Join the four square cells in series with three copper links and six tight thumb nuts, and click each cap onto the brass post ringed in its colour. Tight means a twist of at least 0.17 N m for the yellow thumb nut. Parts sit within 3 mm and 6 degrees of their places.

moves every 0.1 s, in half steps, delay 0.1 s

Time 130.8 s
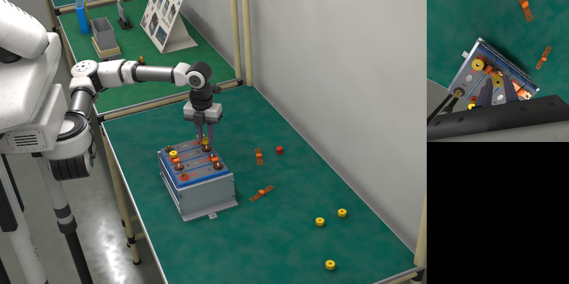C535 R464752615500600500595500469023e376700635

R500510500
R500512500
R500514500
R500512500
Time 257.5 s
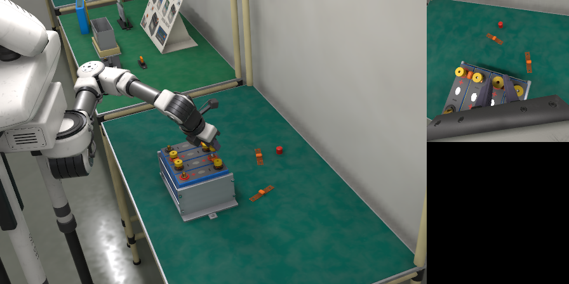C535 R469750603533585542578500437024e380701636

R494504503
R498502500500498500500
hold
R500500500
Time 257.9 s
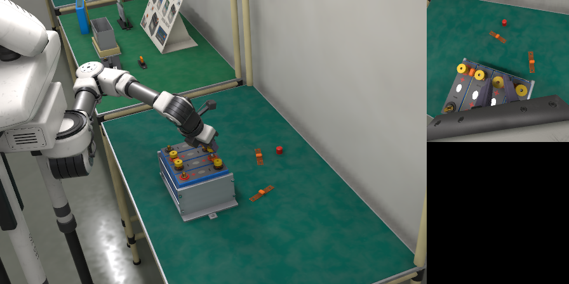C535 R468751603532585542579500439024e379701636

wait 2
R500506500
R500510500
R500512500
R500510500
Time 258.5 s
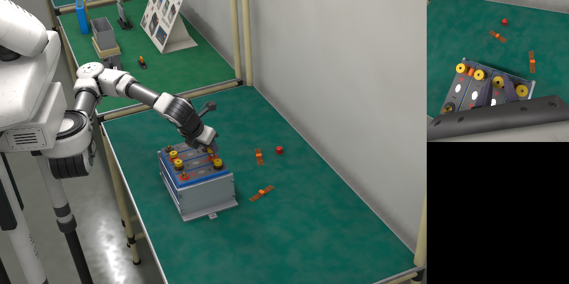C535 R468752604532585542579500439024e379702636

R500510500
R500512500
R500514500
R500510500
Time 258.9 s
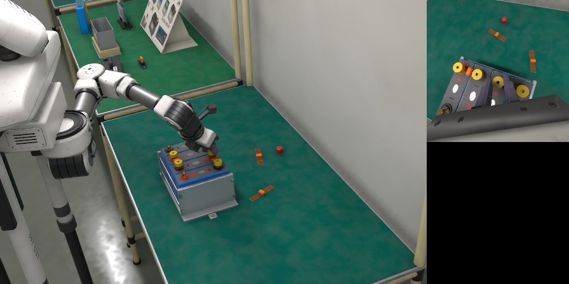C535 R469754603532585542579500439024e380703636

R500508500
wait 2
R500508500498500502510
R500508500498500502506
hold
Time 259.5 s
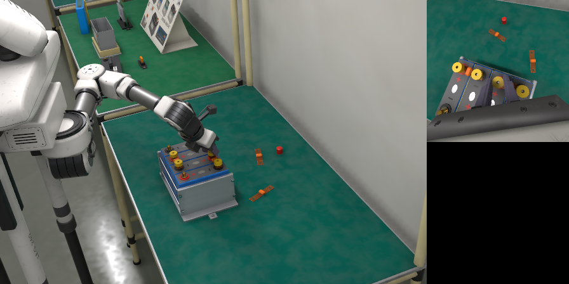C535 R469755603533585542579500439024e380703636

hold
hold
hold
R500502500496500503500
R500500500489500508500
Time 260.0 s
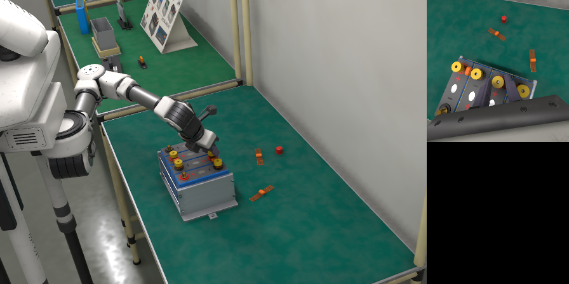C535 R469755603532585541579500439030e380704636

R500500500482500515500
R500500500477500518500
R498500500473500521500
R498502498471500521500
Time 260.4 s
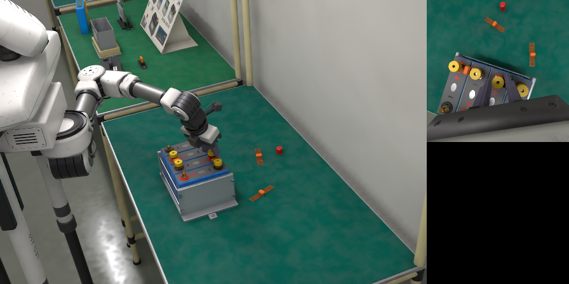C535 R468755603522593529579500439030e380705636

R500502498471500521500
R500500498473500521500
R498500498475500521500
R498500498479500516500
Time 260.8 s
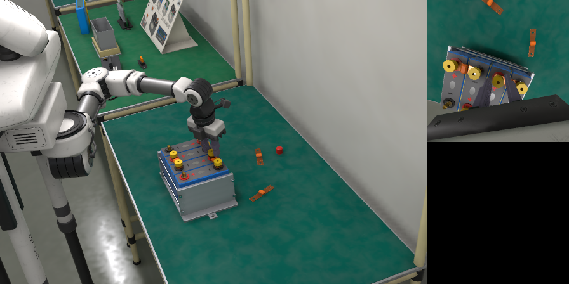C535 R468755603507599509579500439030e382707636

R500500498486500511500
hold
R500500500
hold
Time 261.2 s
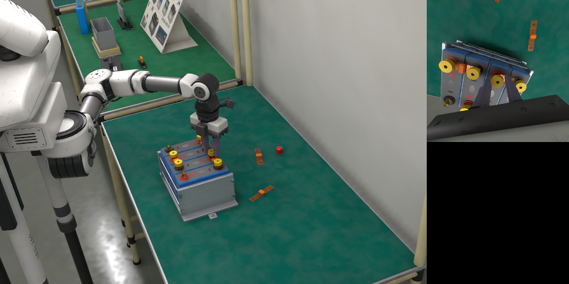C535 R468755603500600500579500439030e385708636

R500500502500500500483
R500500500
hold
hold
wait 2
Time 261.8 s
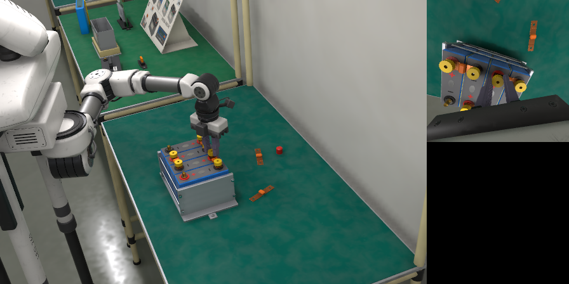C535 R468755603500600500579500438024e385708636

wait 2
R500500500500542500500
R500500500500586500500
R500500500500602500500
R500502500500604498500
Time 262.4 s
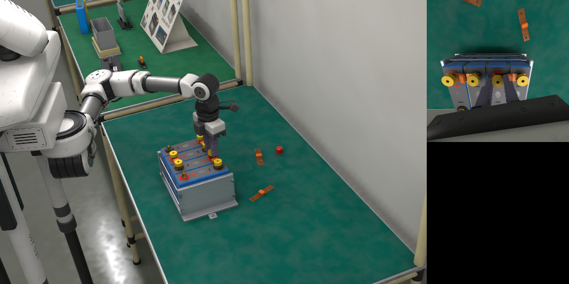C535 R468755603500600500540500408024e385709636

R500502500500604498500e502516500
R500502500500604500500
R500502500498604500500
R500502500498604500500
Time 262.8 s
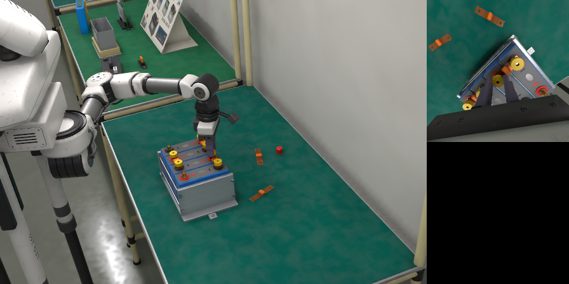C535 R468755603500600501473500404024e385711636

R500502500498602500500e496472499
R500502500498602500500
R500502500500604500500
R500502500500604500500
